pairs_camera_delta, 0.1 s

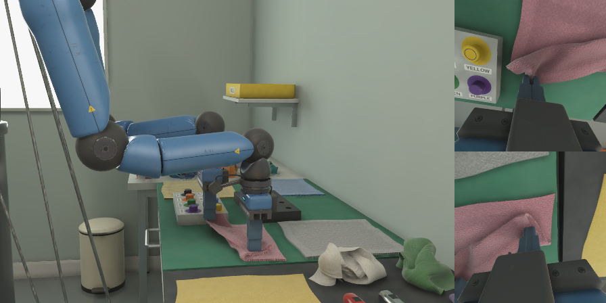R 60 207 1007, -1 99 16, 19 15 -97, 0. L -45 159 1151, -1 99 15, 19 15 -97, 4. Base. Camera 1181, 1 -99 -15

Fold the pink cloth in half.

R: position x=-12 y=+3 z=-4 grip=+1 | L: position x=-2 y=+2 z=-1 rotation rx=+0.0 ry=+0.1 rz=+0.0 grip=-4 | base forward=+0 left=+0 turn_left=+0.0
